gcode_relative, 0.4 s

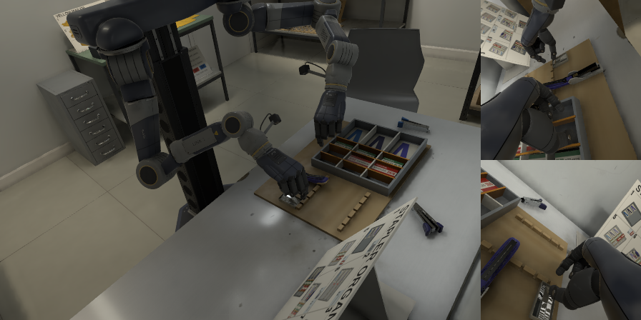R 535 -106 799, 26 0 -97, 97 0 26, 8, tips 15 30 125, 16 63 125, 6 43 74, -10 40 66, -21 39 60. L 481 102 830, 0 0 -100, -26 97 0, 18, tips 15 -24 124, 15 -70 126, 6 -43 74, -10 -40 66, -21 -39 60. Base. Camera 914 -574 1397, -62 50 -61, 71 69 -16

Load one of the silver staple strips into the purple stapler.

T1 G91 G1 X12.0 Y0.0 Z3.6 A0.0 B0.0 C0.0 S2.3
T1 M100 (thumb) 0.6 -0.2 1.2
T2 G91 G1 X0.0 Y0.0 Z0.0 A0.0 B0.0 C0.0 S18.1
